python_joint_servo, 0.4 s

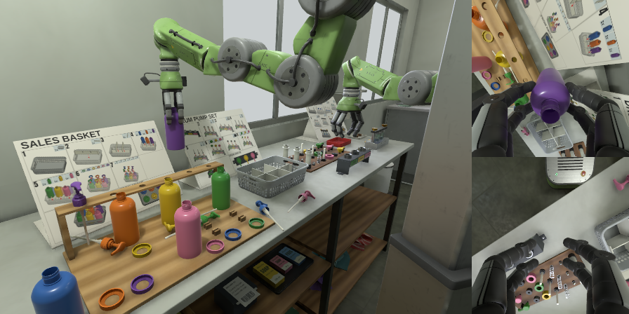R joints -1 -9 81 36 129 136 39, 528 -192 1039, 0 0 -100, 0 100 0, 41, tips 18 -29 147, 18 28 147, -18 28 147, -18 -28 147. L joints 36 16 77 18 120 147 -90, 494 495 1133, -1 0 -100, 100 9 -1, 43, tips 19 29 146, 18 -30 146, -18 -30 146, -18 29 146. Torso joints 835. Base. Camera -375 493 1276, 92 -22 -31, -23 -97 0
right.servo_j([-0.012, -0.165, 1.414, 0.621, 2.243, 2.382, 0.685])
right.gripper.move(0.041)
right.move_thumb(0.018, -0.029, 0.147)
right.move_index(0.018, 0.028, 0.147)
right.move_middle(-0.018, 0.028, 0.147)
right.move_ring(-0.018, -0.028, 0.147)
left.servo_j([0.620, 0.283, 1.350, 0.319, 2.097, 2.565, -1.565])
left.gripper.move(0.043)
left.move_thumb(0.019, 0.029, 0.146)
left.move_index(0.018, -0.030, 0.146)
left.move_middle(-0.018, -0.030, 0.146)
left.move_ring(-0.018, 0.029, 0.146)
torso.move(0.835)
base.move(0.000, 0.000, 0.000)

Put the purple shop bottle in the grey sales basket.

right.servo_j([-0.011, -0.166, 1.415, 0.621, 2.244, 2.382, 0.684])
left.servo_j([0.421, 0.314, 1.316, 0.318, 2.119, 2.550, -1.591])
left.gripper.move(0.028)
left.move_thumb(0.018, 0.015, 0.142)
left.move_index(0.018, -0.008, 0.140)
left.move_middle(-0.018, -0.008, 0.140)
left.move_ring(-0.018, 0.007, 0.140)
